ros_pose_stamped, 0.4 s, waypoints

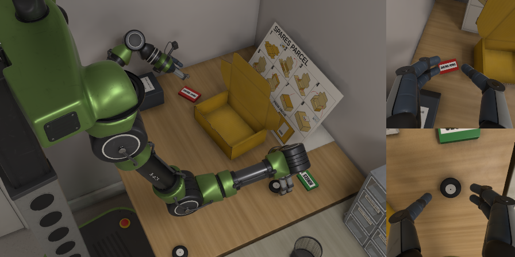R 573 -293 807, 7 -3 -100, -17 -99 2, 73, tips 0 -46 146, 12 45 147, -12 44 146. L 531 229 916, 67 0 -74, 1 -100 0, 39, tips 0 29 145, 12 -27 147, -12 -28 147. Base. Camera -122 -829 2121, 35 52 -78, 83 -55 0
right_pose: {position: {x: 0.5730, y: -0.2925, z: 0.8067}, orientation: {x: 0.996, y: -0.083, z: 0.034, w: 0.012}}
right_gripper: {position: 0.0730}
right_thumb: {thumb_x: 0.0000, thumb_y: -0.0456, thumb_z: 0.1456}
right_index: {index_x: 0.0115, index_y: 0.0445, index_z: 0.1468}
right_middle: {middle_x: -0.0115, middle_y: 0.0445, middle_z: 0.1464}
left_pose: {position: {x: 0.5315, y: 0.2292, z: 0.9158}, orientation: {x: -0.934, y: -0.003, z: -0.357, w: 0.000}}
left_gripper: {position: 0.0393}
left_thumb: {thumb_x: 0.0000, thumb_y: 0.0289, thumb_z: 0.1450}
left_index: {index_x: 0.0115, index_y: -0.0273, index_z: 0.1466}
left_middle: {middle_x: -0.0115, middle_y: -0.0276, middle_z: 0.1467}
base: {forward: 0.0000, left: 0.0000, turn_left: 0.000}

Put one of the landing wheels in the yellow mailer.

right_pose: {position: {x: 0.5753, y: -0.2933, z: 0.7724}, orientation: {x: 0.996, y: -0.083, z: 0.034, w: 0.012}}
right_gripper: {position: 0.0434}
right_thumb: {thumb_x: 0.0000, thumb_y: -0.0316, thumb_z: 0.1457}
right_index: {index_x: 0.0115, index_y: 0.0306, index_z: 0.1468}
right_middle: {middle_x: -0.0115, middle_y: 0.0304, middle_z: 0.1464}
left_pose: {position: {x: 0.5314, y: 0.2291, z: 0.9157}, orientation: {x: -0.934, y: -0.003, z: -0.357, w: 0.000}}
left_gripper: {position: 0.0397}
left_thumb: {thumb_x: 0.0000, thumb_y: 0.0285, thumb_z: 0.1450}
left_index: {index_x: 0.0115, index_y: -0.0277, index_z: 0.1462}
left_middle: {middle_x: -0.0115, middle_y: -0.0275, middle_z: 0.1459}
base: {forward: 0.0002, left: 0.0000, turn_left: 0.000}
